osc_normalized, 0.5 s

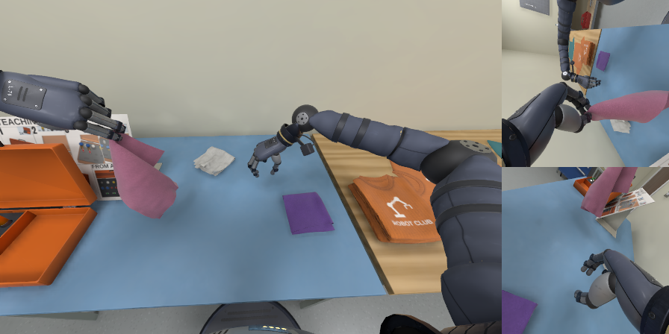R 524 -73 98, 0 -1 -100, -2 100 -1, 40, tips 15 19 124, 23 74 125, 6 74 125, -10 40 67, -21 40 59. L 437 269 334, 59 -15 -79, 24 97 0, 0, tips 15 -43 122, 23 -58 125, 6 -56 124, -10 -43 56, -22 -42 51. Base. Head -3 46. Camera 131 -4 532, 70 -4 -72, -5 -100 0

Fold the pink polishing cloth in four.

[0.001, 0.013, 0.004, 0.008, 0.014, -0.007, 0.17, 0.000, 0.000, 0.000, 0.000, 0.000, 0.000, 0.000, 0.000, 0.000, 0.000, 0.000, 0.000, 0.000, 0.000, 0.000, 0.000, 0.000, 0.000, 0.000, 0.000, 0.000, 1.00, 0.000, 0.000, 0.000, 0.000, 0.000, 0.000, 0.000, 0.000, 0.000, 0.000, 0.000, 0.000, 0.000, 0.000, 0.000, 0.000, 0.000, 0.000, 0.000, 0.000]
